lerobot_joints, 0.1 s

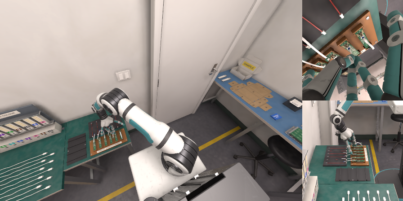R joints -32 67 71 10 73 -155, 471 307 866, -53 -13 -84, -85 2 53, 0, tips 0 -5 148, 97 -32 141, 6 4 150, -6 5 150, -98 -32 141. Torso joints 790. Base. Camera 13 159 1731, 58 -26 -77, -40 -92 0
{"j1.pos": -31.8, "j2.pos": 67.5, "j3.pos": 71.1, "j4.pos": 10.4, "j5.pos": 73.1, "j6.pos": -154.9, "grip.pos": 0, "thumb_x.pos": 0.0, "thumb_y.pos": -4.7, "thumb_z.pos": 147.8, "index_x.pos": 97.3, "index_y.pos": -31.8, "index_z.pos": 140.8, "middle_x.pos": 5.6, "middle_y.pos": 4.5, "middle_z.pos": 150.5, "ring_x.pos": -5.7, "ring_y.pos": 4.5, "ring_z.pos": 150.5, "little_x.pos": -97.6, "little_y.pos": -31.8, "little_z.pos": 140.8, "t1.pos": 790.0, "forward.pos": 0.0, "left.pos": 0.0, "turn_left.pos": 0.0}

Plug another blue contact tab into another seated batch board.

{"j1.pos": -31.1, "j2.pos": 67.3, "j3.pos": 71.6, "j4.pos": 11.5, "j5.pos": 72.6, "j6.pos": -156.9, "grip.pos": 0, "thumb_x.pos": 0.0, "thumb_y.pos": 2.0, "thumb_z.pos": 143.2, "index_x.pos": 97.5, "index_y.pos": -32.2, "index_z.pos": 141.1, "middle_x.pos": -1.1, "middle_y.pos": -2.3, "middle_z.pos": 146.0, "ring_x.pos": 1.5, "ring_y.pos": -2.5, "ring_z.pos": 145.8, "little_x.pos": -97.8, "little_y.pos": -31.5, "little_z.pos": 140.3, "t1.pos": 790.0, "forward.pos": 0.0, "left.pos": 0.0, "turn_left.pos": 0.0}
